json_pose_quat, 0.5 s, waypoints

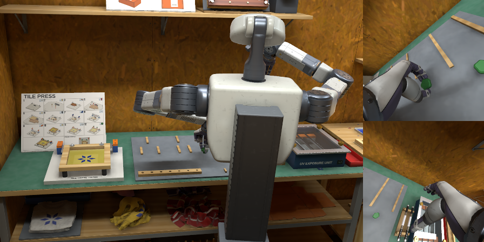R 613 -131 404, 0 1 -100, 100 0 0, 96, tips 15 -12 123, 21 106 124, 4 106 125, -13 107 122, -28 104 102. L 552 120 60, 0 1 -100, -96 -29 0, 28, tips 14 -23 124, 24 -67 126, 6 -67 125, -10 -42 56, -22 -42 51. Base. Camera -1197 192 869, 93 3 -36, 4 -100 4
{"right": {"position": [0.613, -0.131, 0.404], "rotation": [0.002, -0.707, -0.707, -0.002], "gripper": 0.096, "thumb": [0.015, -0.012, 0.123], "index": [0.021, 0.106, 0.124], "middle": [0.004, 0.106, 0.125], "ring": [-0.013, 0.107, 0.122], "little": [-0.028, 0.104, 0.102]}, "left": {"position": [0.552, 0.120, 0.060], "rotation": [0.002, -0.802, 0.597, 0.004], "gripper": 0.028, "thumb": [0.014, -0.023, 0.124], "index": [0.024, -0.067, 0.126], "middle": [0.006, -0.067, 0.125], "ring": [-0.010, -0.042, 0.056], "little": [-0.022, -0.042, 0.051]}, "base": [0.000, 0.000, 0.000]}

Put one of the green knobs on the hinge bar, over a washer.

{"right": {"position": [0.612, -0.125, 0.405], "rotation": [0.000, -0.707, -0.707, 0.000]}, "left": {"position": [0.551, 0.124, 0.059], "rotation": [0.000, -0.802, 0.597, 0.002], "gripper": 0.014, "thumb": [0.017, -0.048, 0.117], "index": [0.022, -0.053, 0.122], "middle": [0.006, -0.056, 0.121], "ring": [-0.009, -0.041, 0.057]}, "base": [-0.024, 0.113, -0.003]}
